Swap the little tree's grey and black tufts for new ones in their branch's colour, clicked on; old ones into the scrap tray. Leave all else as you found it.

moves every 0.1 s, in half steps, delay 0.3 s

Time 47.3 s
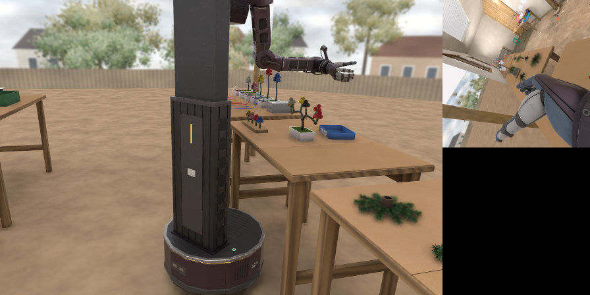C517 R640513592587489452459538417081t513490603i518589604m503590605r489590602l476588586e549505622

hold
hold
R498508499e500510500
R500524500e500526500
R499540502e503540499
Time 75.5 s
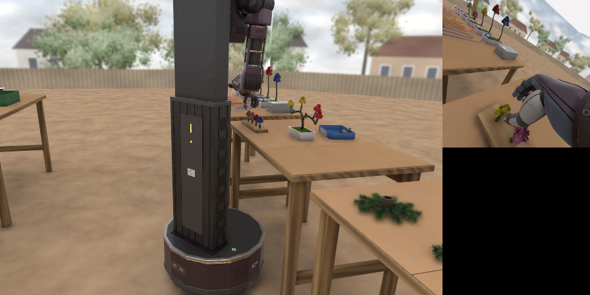C517 R543574697502596529577480561035t512515604i518563605m503564605r490564602l477566591e534530603

hold
R502502501
hold
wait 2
R498512506500502500500e510500508
R500522511t500501500i500499500r500498500l500498500e519500516
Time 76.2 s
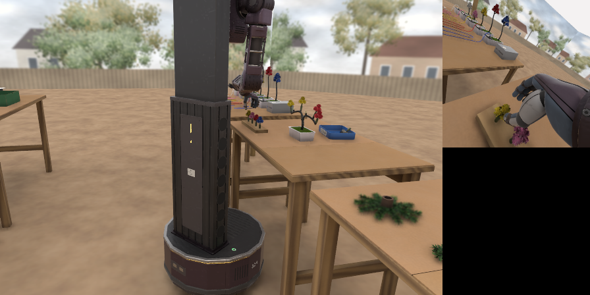C517 R543575697502596529577480561035t512515604i518563605m503564605r490564602l477566591e534530603

R503526510500502500500t501506499i500497499m500498499e517498518
R501524507t500502500i500498500m500497500r500497500l500497500e508498512
R498522504t500505500i500497500m500498500e506498511
R498518506t500499500i500500501m500499500r500499500e509500510
R500512504t500506499i500497500m500499500e508500507
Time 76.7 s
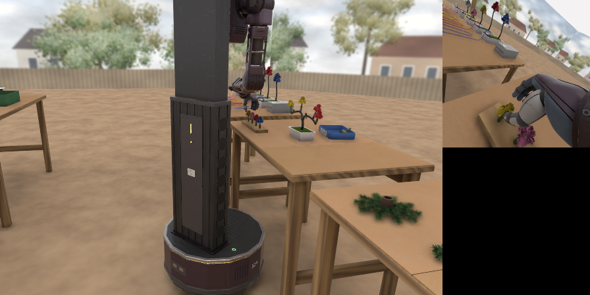C517 R543579698502596529577480560031t513518604i518561605m503563605r490562602l477564591e537530605

Rt500498500i500501500
R500500500
Rt500503501i500495500m500495500r500494500l500494500
Rt500507500i500491500m500491500r500491500l500491500
Rt500505499i500497499m500499500r500494500l500494500
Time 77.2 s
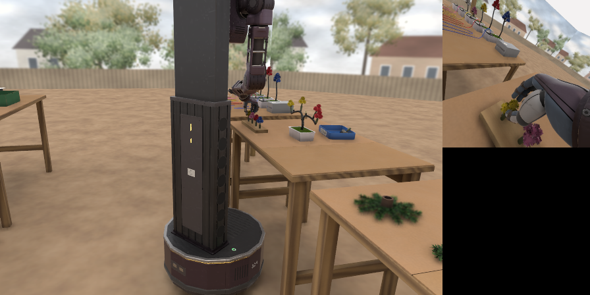C517 R543582699502596529577480560027t513521604i518560605m503561605r490561602l477563591e538530607

Rt500503500i500496500m500497500r500496500l500497500
Rt500503499i500497499r500495500l500495500
Rt501510497i500492498m500496499
Rt502517494i499490496m500495498
Rt502518494i499490497
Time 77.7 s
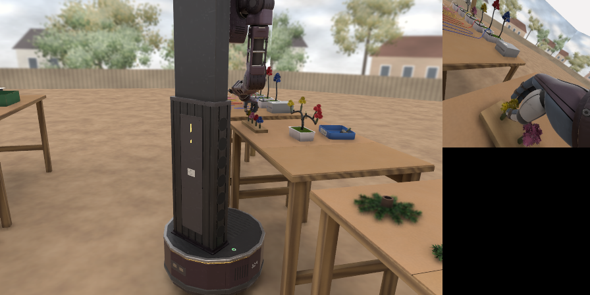C517 R543582699502596529577480560018t513524604i518555606m503555605r490553602l477555591e538530607

Ri499490497m500495498
Ri500489497
Rt501516495
hold
hold
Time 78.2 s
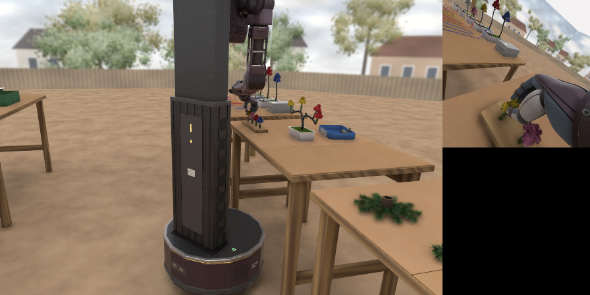C517 R543582699502596529577480560015t513526604i517554605m503554605r490549602l477550591e538530607

R500482500
R503462499500502500500
R517448494501502498500
R534440490500502496500
R551432480499504493500
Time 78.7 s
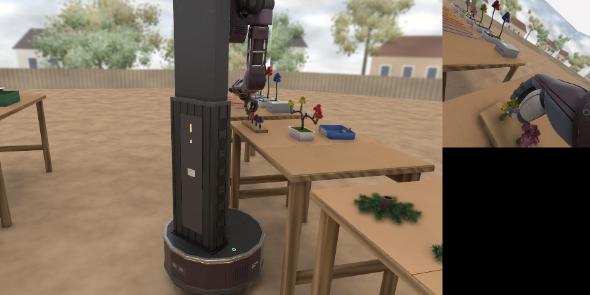C517 R543579699502596529577480560015t512527604i518553605m503554605r490549602l477550591e538530607

R562428469495506491500e538500475
R568438450495510487500e541498463
R568452435494510483500
R565468421493512480500
R563476415493514480500e496498431
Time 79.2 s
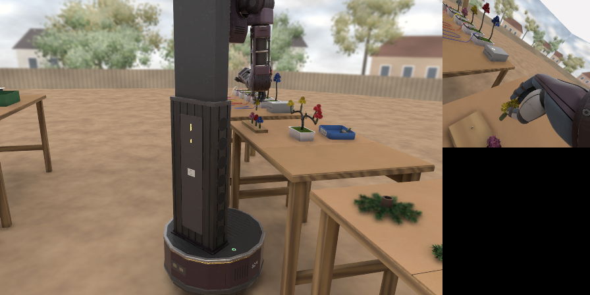C517 R555563693508596527579477558015t512527604i518553605m503554605r490549602l477550591e543530601

R561480415493514480500e465496427
R562480413491514479500e451494428
R561480415491514479500t503515495m501494498e456488432
R561480415491514479500e470486436
R557482419493512480500e474484442
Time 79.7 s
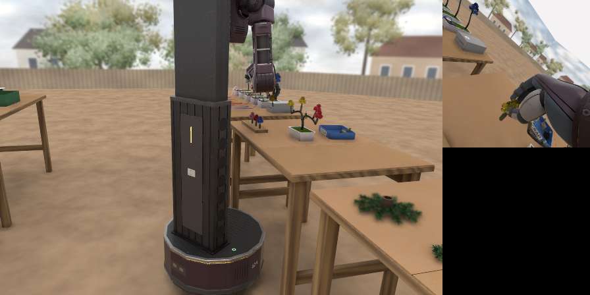C517 R572555672526595519580468551015t512527604i518553605m503554605r490549602l477550591e545529585

R550486430494510483500e475484451
R537496452495508487500
R522506472497506492500
R510508491
hold
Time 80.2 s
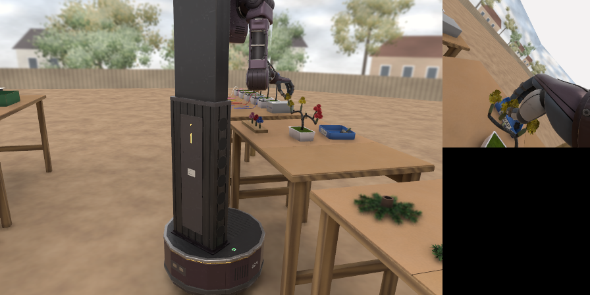C517 R586550650542590510579458545015t513526604i518553605m504554605r490549602l477550591e537526570

hold
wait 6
R498502504
R501506507499500497500
R503508508
R503506503
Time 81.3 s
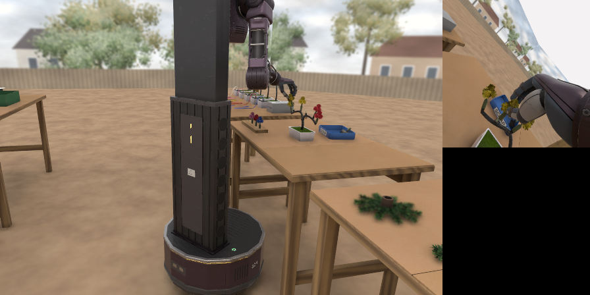C517 R588551648544589508579457544015t513526604i518553605m504554605r490549602l477550591e537525567

R502506501
R502508501
R502510501
R502508501
R502508501
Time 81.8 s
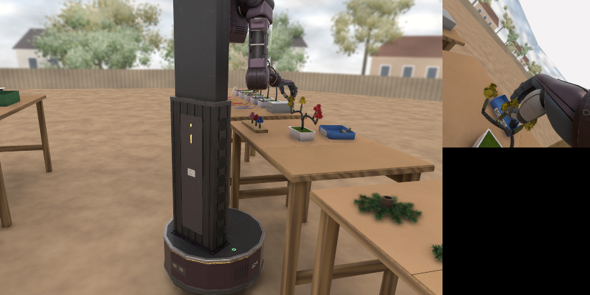C517 R589553649545589508578456544015t513526604i518553605m504554605r490549602l477550591e537525568

R502508501
R502508501
hold
R499500502
hold
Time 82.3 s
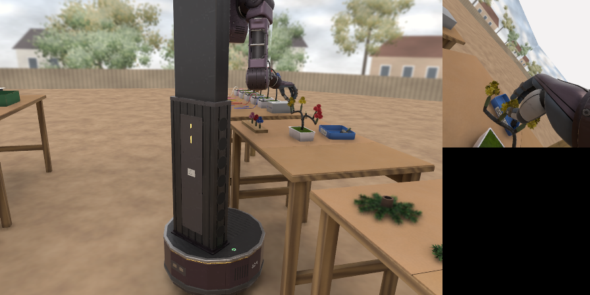C517 R590555648545589508578456544015t513526604i518553605m504554605r490549602l477550591e537525568

hold
hold
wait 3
R500504500
R503508499
R503512497
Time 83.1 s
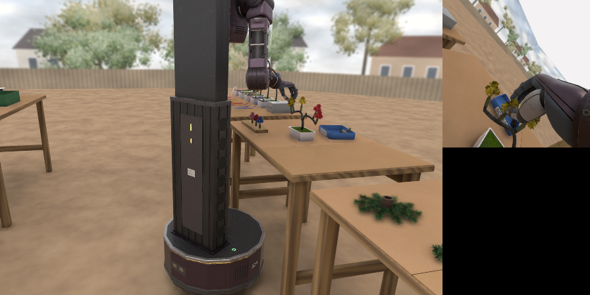C517 R590555648545589508578456544015t513526604i518553605m504554605r490549602l477550591e537525568

R505516498
R505518498
R505522498
R505524498
R505526498t501516494m500495499
R507528499
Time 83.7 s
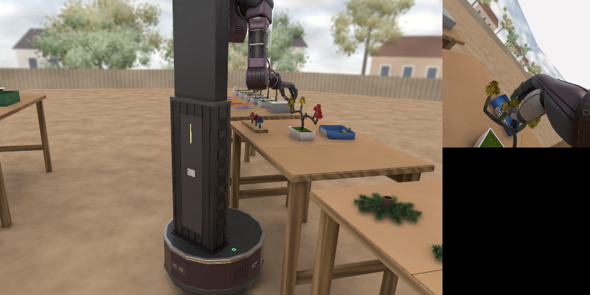C517 R590556648546588509578455544015t514527604i518554606m504555604r490549602l477550591e537525567

R507528499
R504502502499500502500t501513496i499489497
Rt500506498i499492498m500495501
hold
Rt500509498i499493498
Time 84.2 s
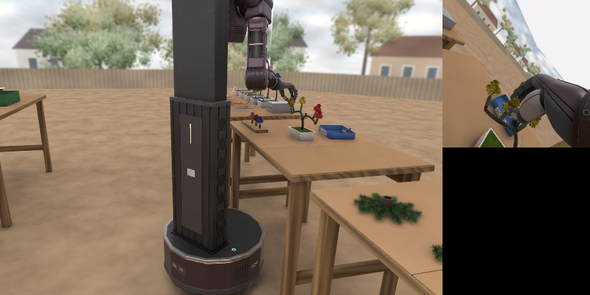C517 R590556648547588509577454544015t514528603i518555606m503557603r490549602l477550591e537525568

R501504498497500501500t500511497
hold
R503506499497500503500t501509497i499494498m500497499
R503506497496502505500t500503499i500498499m500499499
R503506497496502505500t500499500i500501500m500501500r500501500l500501500
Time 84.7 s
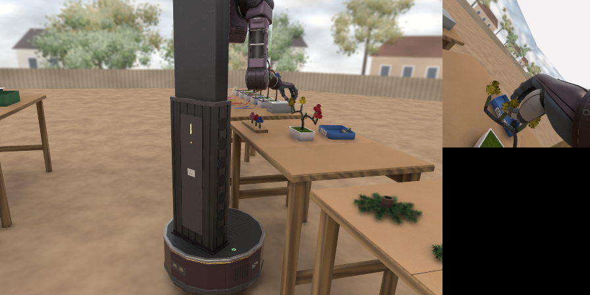C517 R590556648546588509577455544015t513527604i518554606m503555605r490549602l477550591e536525567

R503504497t500496500i500503500m500503500r500504500l500504500
R503502499t500494500i500504500m500505501r500506500l500506500
Rt499490500i500508499m500508500r500513500l499512500
Rt498490501i500506500m500504501r500510500l500511500
Rt499494501i499503500m500501500r500507500
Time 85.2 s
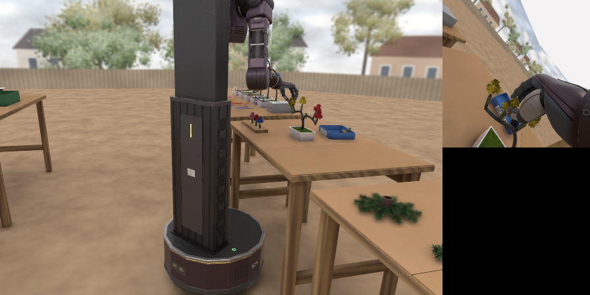C517 R590556648544589507579457544019t514526604i518557606m503558605r490550602l477552591e537525568

Rt499498500r500503500
Rt500501500i500499500
R497490503
R491472507
R480466511499494502500
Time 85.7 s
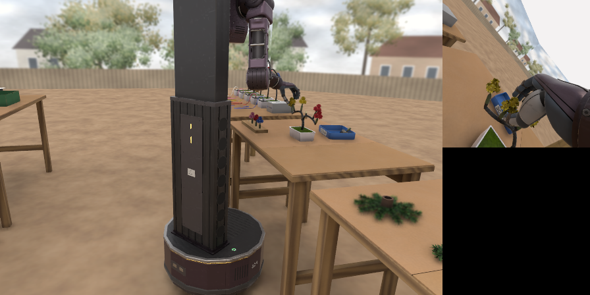C517 R591556647544589507579458544035t513515604i517563605m503563605r490563602l477565592e537525568

R468476515498484504500
R461496516498476504500
R456516519498468506500
R453528520497464507500t500499500i500501500m500501500
R453532520497462507500e535488478
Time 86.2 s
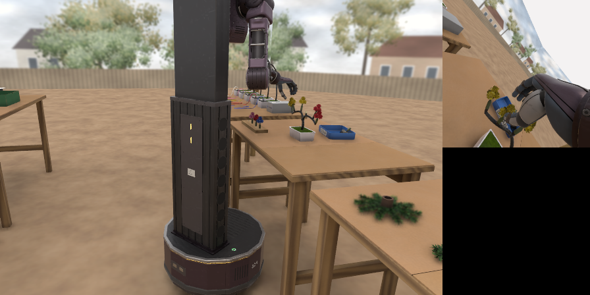C517 R586551650542590509576459550034t513516604i518563605m503563605r490563602l477565591e537525567

R453532520497462507500r500501500l500501500e540488482
R453532520499462508500e540488486
R453532520499464508500e538492492
R453534520497462507500
R455534520497462507500
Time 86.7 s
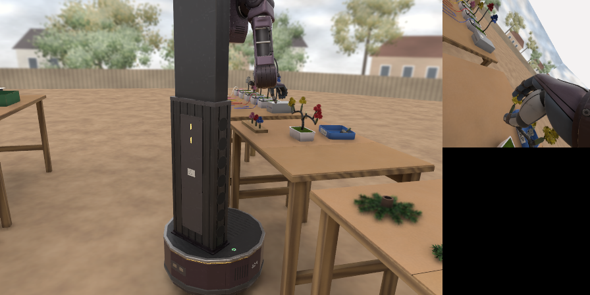C517 R574558655532593519559465573036t513515604i518563605m503564605r489564602l477565592e543522562

R455534520497462507500
R452534522497462507500
R453532520497462507500
R455532520499464508500
R460530518499468508500
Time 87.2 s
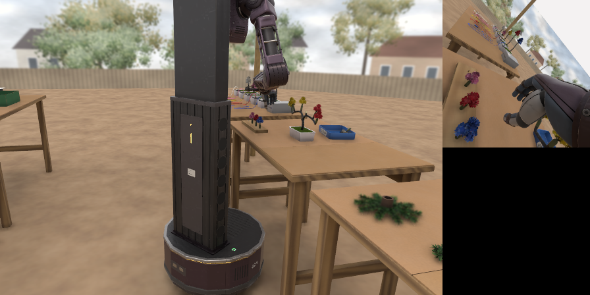C517 R562566660519595526534469589036t513515604i518563605m503564605r489564602l477566592e553521562

R468524515498474506500
R476516512498480504500
R484510507498488504500
hold
hold
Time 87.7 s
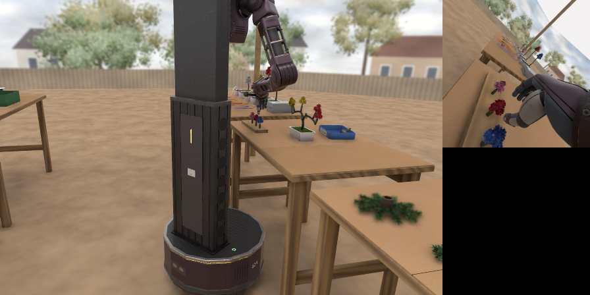C517 R552574665506596528509472595036t513515604i518563605m503564605r489564602l477566592e562521567

hold
R500508511502510501500
R499518519503520503500t500501500i500499500r500499500l500499500
R496524520503520503500t500506499i500496499m500499499
R497526514501512503500t500503500i500497500m500497500r500497500l500497500
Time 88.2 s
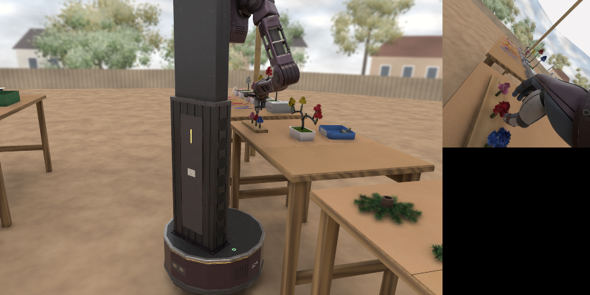C517 R551575665504596528507472596036t513515604i518563605m503564605r489564602l477566592e565520569

R499524508t500505499i500497499m500498500
R500522504500502500500t500499500i500500501
R498514504t500506499i500497500
Rt500498500i500501500m500499500
R499500502t500498501
